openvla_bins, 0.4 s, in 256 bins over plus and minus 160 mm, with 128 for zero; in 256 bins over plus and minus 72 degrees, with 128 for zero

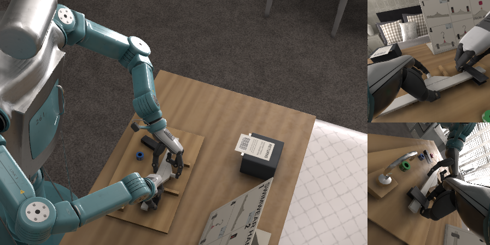R -83 239 1862, 18 70 70, 31 -71 63, 12, tips 15 28 124, 15 64 125, 7 45 63. L -54 156 1939, -17 94 29, -95 -23 19, 36, tips 14 -13 125, 15 -82 125, 6 -45 63. Base. Camera 1584, 6 -66 -74

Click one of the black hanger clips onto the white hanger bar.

126 127 128 128 128 128 0 128 128 128 128 129 128 128 128 128 128 128 128 128 128 128 54 128 128 128 128 128 128 128 128 128 128 128 128
